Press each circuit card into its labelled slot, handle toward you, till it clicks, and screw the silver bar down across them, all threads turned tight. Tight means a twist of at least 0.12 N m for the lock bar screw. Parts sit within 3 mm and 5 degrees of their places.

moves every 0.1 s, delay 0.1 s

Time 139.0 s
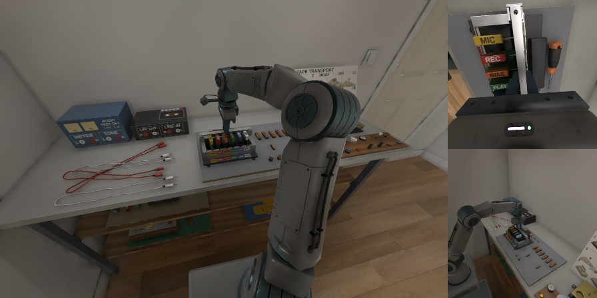C540 R506599403497599511478488597015e546532318

R500502497
R501502498497500499500
R501502499494500498500
R501502499492500498500
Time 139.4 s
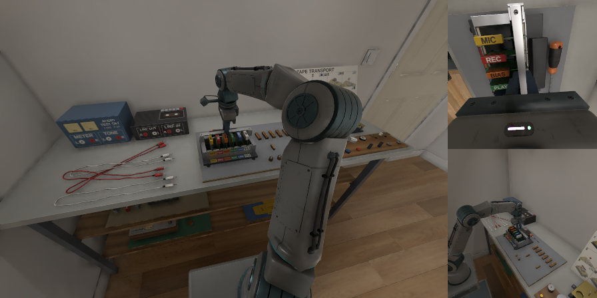C540 R506599403497600509478491597015e546533319

R501502500492500498500
hold
hold
R501502500
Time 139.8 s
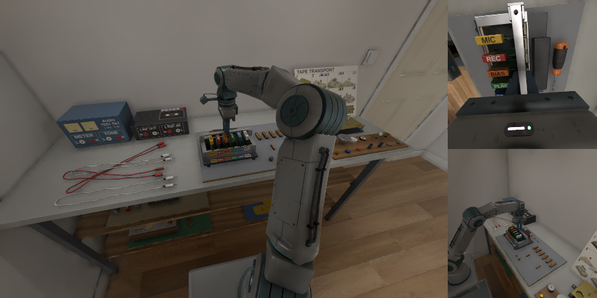C540 R506599403499600501478499598015e545535324

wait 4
R501501500
R501500501499500500510
R501500501500500500507
R501500500500500500500
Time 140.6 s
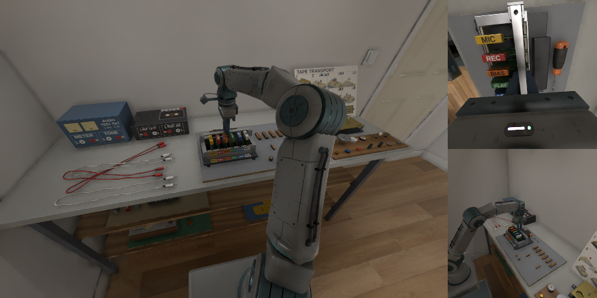C540 R506599403499600500478500598025e545535324

R500499499
hold
hold
hold
R500491500
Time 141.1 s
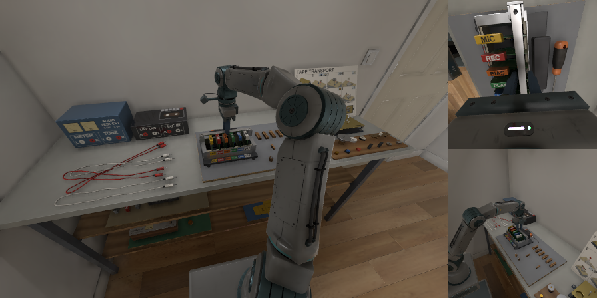C540 R506599403499600500478499598022e545535324

R503482499500501500500
R518479491500502500500
R537485483500502500496
R551493477500502500500
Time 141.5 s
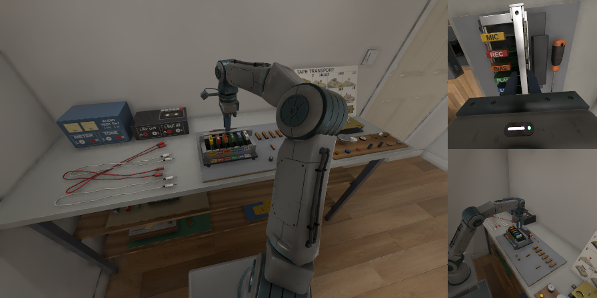C540 R509594402499600500479499598022e546534321

R554498475500503500500e513485463
R555501474500503500500
R555502474500503500500
R553508475500503500500
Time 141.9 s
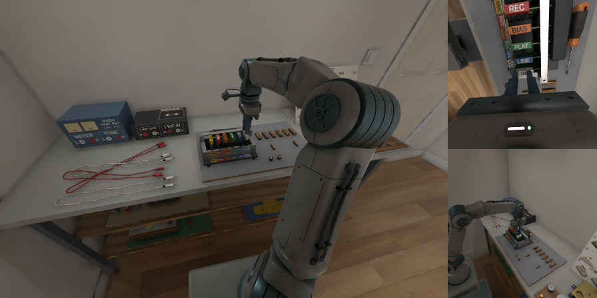C540 R532592391499600501483499599018e550526303

R550516477499503500500
R542530481499502500500
R532540486500502499500
R519538491500502499500
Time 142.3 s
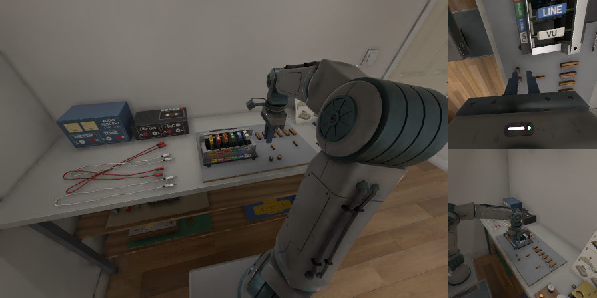C540 R551601383499600501486499599018e551524296

R510528495
R504514498500501500500
hold
R500500500
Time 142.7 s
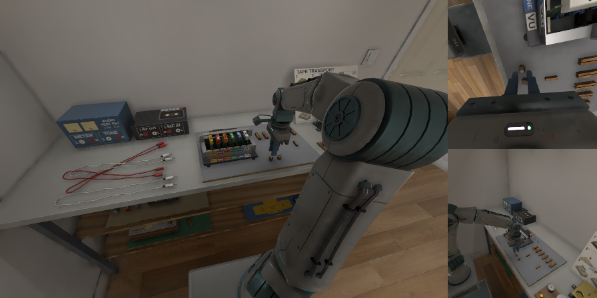C540 R555610381500600501488499599018e552525297

hold
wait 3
R500506500500500500497
R501512500500500500497
R501515500
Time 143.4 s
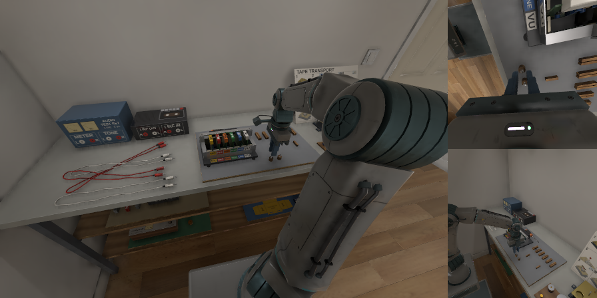C540 R555612381500600501488499599015e553525297

R500512500
R499507500
hold
hold
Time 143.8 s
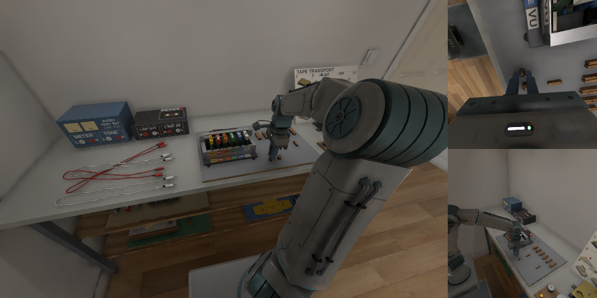C540 R555616381500600501488499599015e554525298

R500500500500500500485
hold
hold
hold
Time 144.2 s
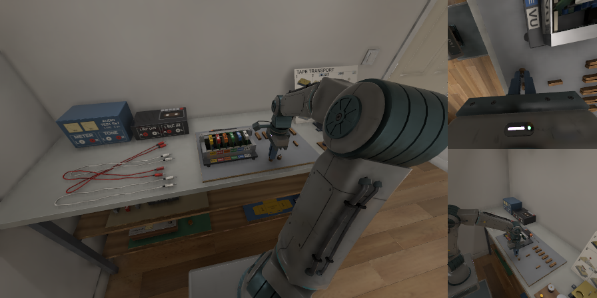C540 R555616381500600500488499599008e554525298

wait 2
R500491500500497500500
R500480500500493500500
R500463500500488500500
R499453501500484500500
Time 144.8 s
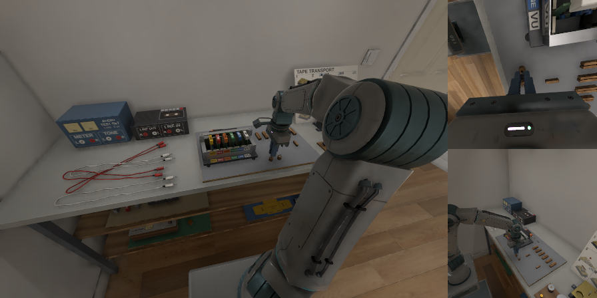C540 R555609381500600501480499598008e552525296

R494448508500481500500e499499497
R486452517500481500500
R478469530499481500500
R469485540499481500500
